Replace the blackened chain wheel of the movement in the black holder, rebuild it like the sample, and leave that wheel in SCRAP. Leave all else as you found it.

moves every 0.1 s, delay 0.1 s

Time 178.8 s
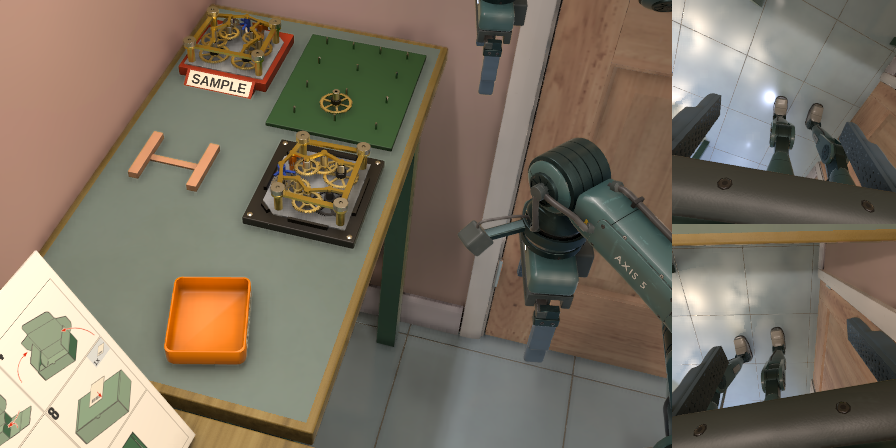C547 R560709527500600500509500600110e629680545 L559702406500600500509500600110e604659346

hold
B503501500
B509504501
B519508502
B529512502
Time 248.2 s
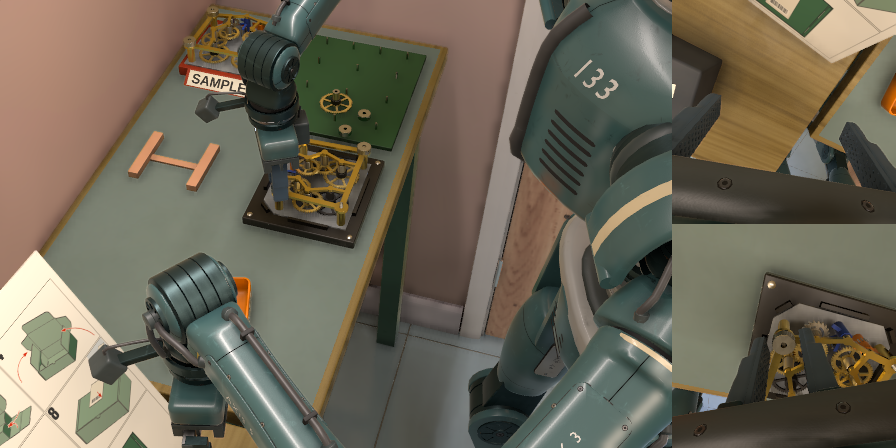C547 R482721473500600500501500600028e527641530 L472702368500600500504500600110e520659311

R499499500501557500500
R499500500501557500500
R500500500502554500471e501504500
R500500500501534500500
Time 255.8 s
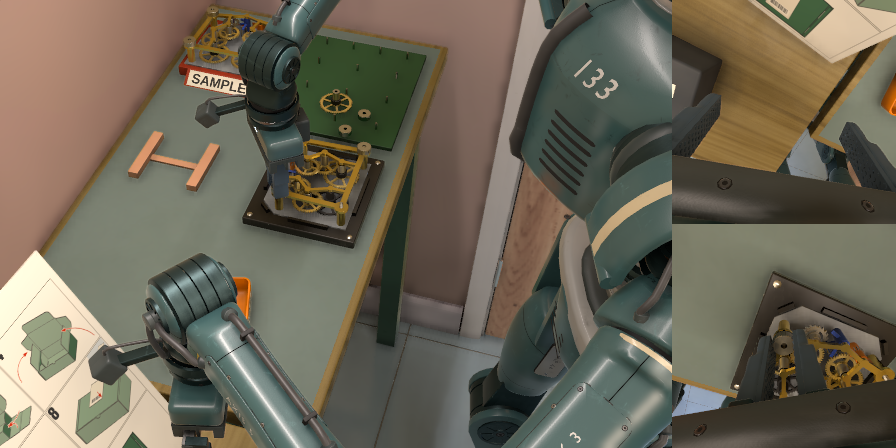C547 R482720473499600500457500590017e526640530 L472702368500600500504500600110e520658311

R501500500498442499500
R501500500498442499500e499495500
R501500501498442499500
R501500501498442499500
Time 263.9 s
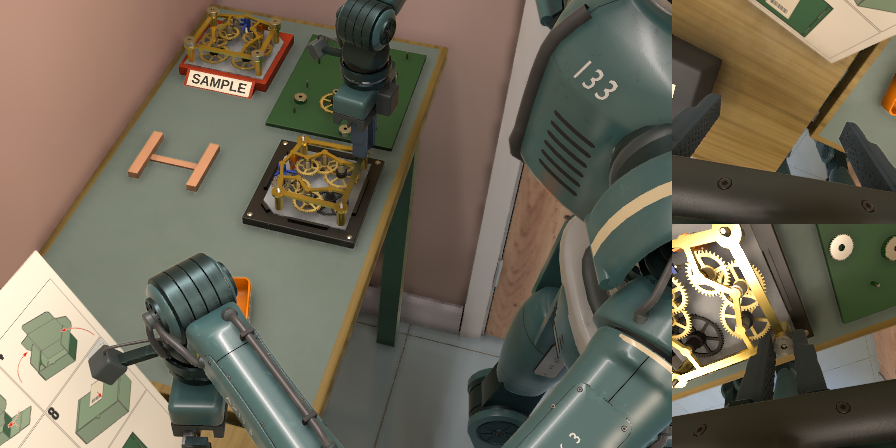C547 R512721495500600500533500594017e556633547 L472702368500600500504500600110e520659311

R501500500498440501500e500497500
R501500500498440501500
R501500500498440500500
R501500500498440500500
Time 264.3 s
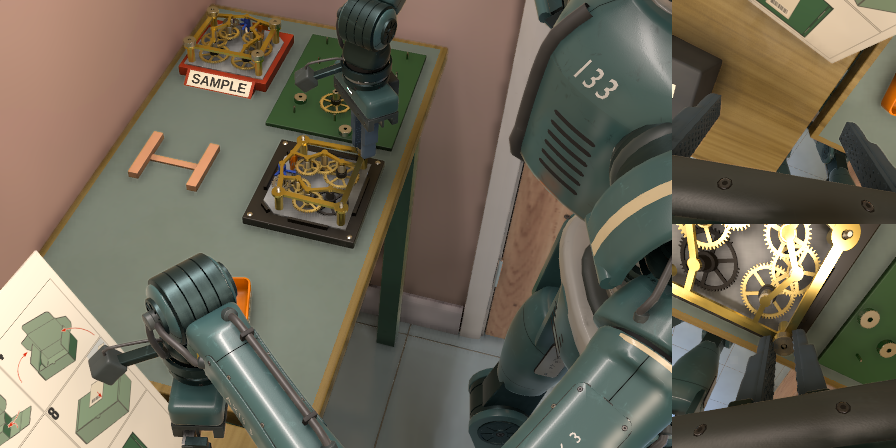C547 R512721495499600500438499579017e555632547 L472702368500600500504500600110e520659311

R501500500498440500500e497496499
R501500500498440499500
R501500500498439499500e499501499
R500500500498439500500
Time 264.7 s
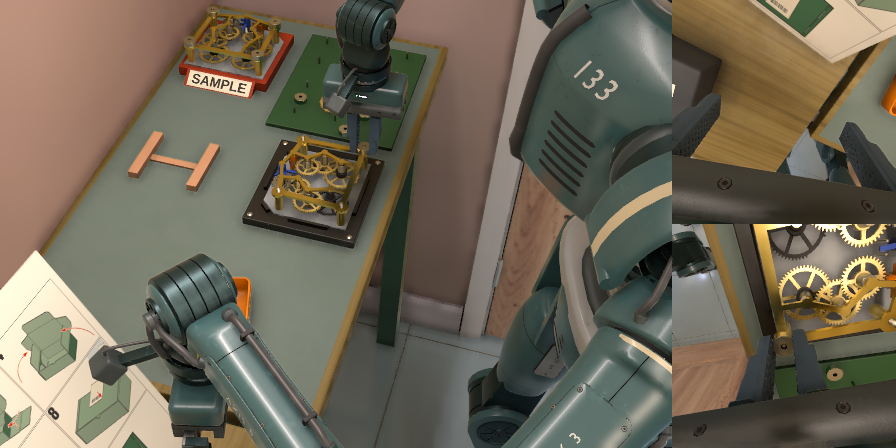C547 R512721495500600500400500501017e555631547 L472702368500600500504500600110e520659311

R500500500498440500500
R500500500498440500500
R500500500498439501500
R500500500498439501500
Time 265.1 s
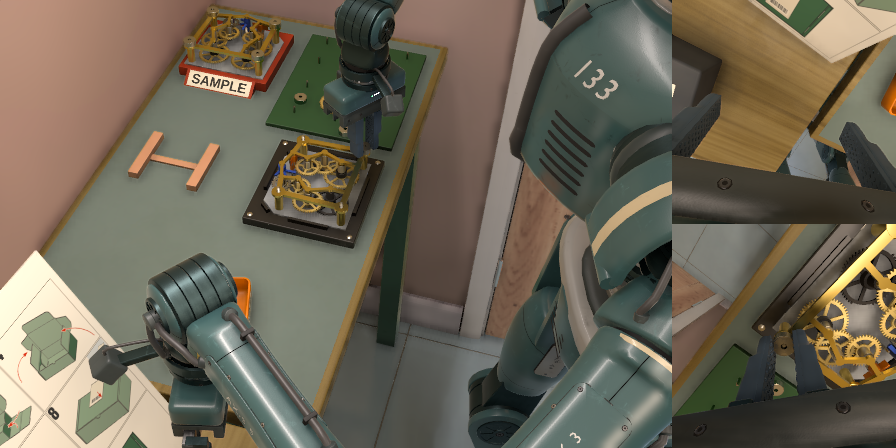C547 R512721495501600500437500423017e555631547 L472702368500600500504500600110e520659311

R500500500498440501500
R500500500498440501500
R500500500498444501500
R500500500499464500500
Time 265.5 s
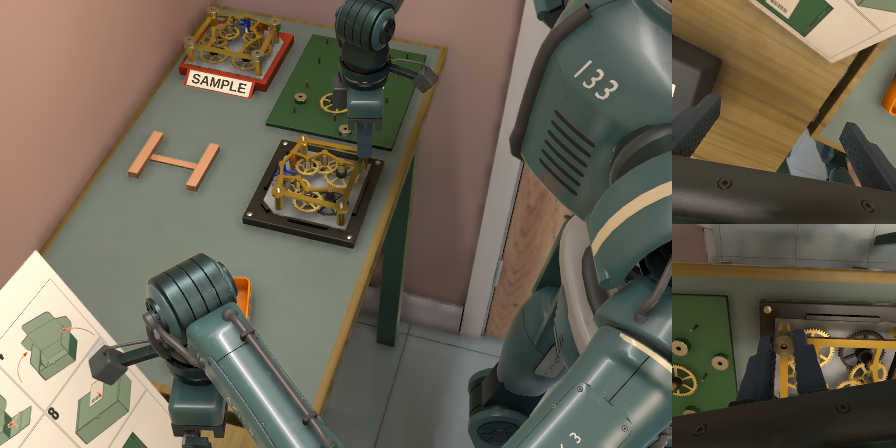C547 R512721495500600501518501402017e555631547 L472702368500600500504500600110e520659311

hold
R500500500499498500500
hold
hold
R500500500500500500511
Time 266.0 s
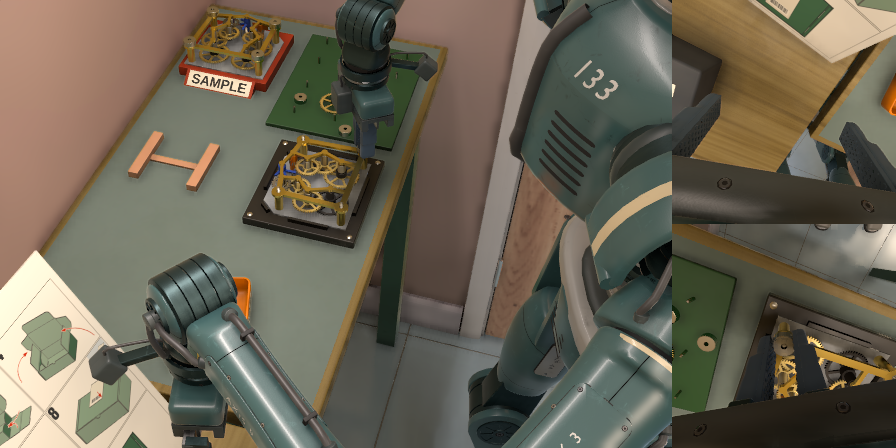C547 R512721495500600501530501405017e555631547 L472702368500600500504500600110e520659311

hold
hold
hold
R500500500499504500500
